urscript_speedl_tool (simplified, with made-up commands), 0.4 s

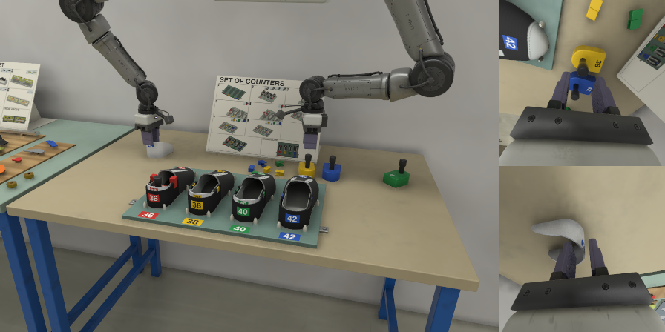R -345 469 1317, 0 100 0, -40 0 -92, 25. L 200 417 1171, 0 100 0, 7 0 100, 38. Base. Camera 538, 1 39 92, 100 -2 0

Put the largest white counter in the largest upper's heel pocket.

right: speedl(in_tool([0.000, 0.001, 0.005, 0.00, 0.00, 0.00]), a=5)
right: rq_move(255)
left: speedl(in_tool([0.000, 0.000, 0.000, 0.00, 0.00, 0.00]), a=5)
left: rq_move(152)
set_base([0.000, 0.000, 0.000])
